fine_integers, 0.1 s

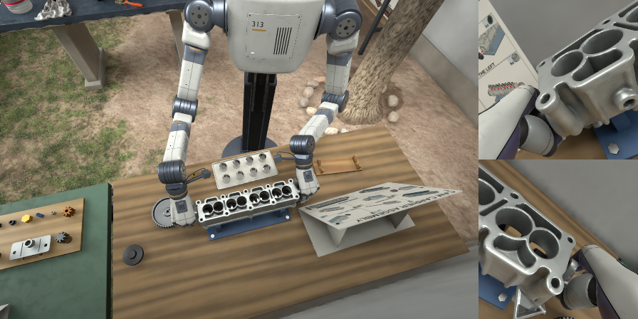R 621 -249 77, -1 0 -100, 96 28 -1, 0, tips 17 46 123, 22 53 126, 7 47 124, -12 47 122, -27 50 110. L 510 153 49, 19 -4 -98, -93 -34 -17, 0, tips 17 -43 120, 21 -56 122, 5 -32 107, -8 -27 89, -19 -31 84. Base. Camera 854 -77 950, -49 -1 -87, -4 100 1
62135,-24917,7711,-18792,-25080,150,0,1668,4551,12257,2229,5250,12619,746,4714,12412,-1237,4723,12196,-2723,4950,10957,51015,15271,4926,-24887,17596,-2770,0,1715,-4306,12016,2129,-5554,12159,538,-3166,10719,-798,-2715,8907,-1860,-3064,8426,0,0,0

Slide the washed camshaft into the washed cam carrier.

62102,-24997,8811,-18804,-25136,10,0,1955,7567,10477,1848,2911,11477,526,3915,11906,-1237,4715,12197,-2729,4943,10956,51060,14325,5628,-24763,17736,-2828,0,1752,-6177,11179,2059,-4786,11924,519,-2400,9846,-816,-2723,8866,-1668,-3069,8392,2,-7,-3
